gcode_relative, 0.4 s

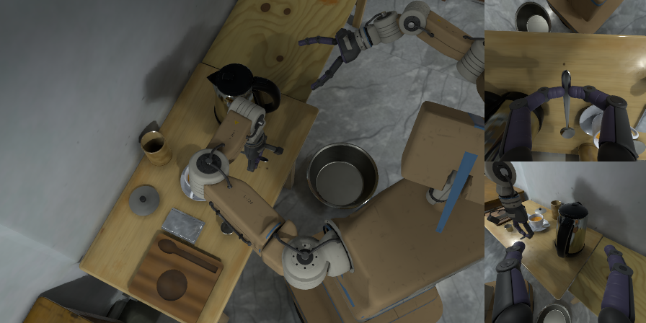R 557 -19 269, 22 88 -42, 97 -24 0, 126, tips 0 -74 146, 0 74 147. L 428 210 92, -1 -7 -100, -69 73 -5, 4, tips 0 12 129, 0 -8 130. Base. Camera -113 408 1513, 36 -10 -93, -42 -90 -7

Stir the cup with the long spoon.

T2 G91 G1 X4.4 Y21.2 Z61.6 A-9.9 B3.9 C10.5 S0.0
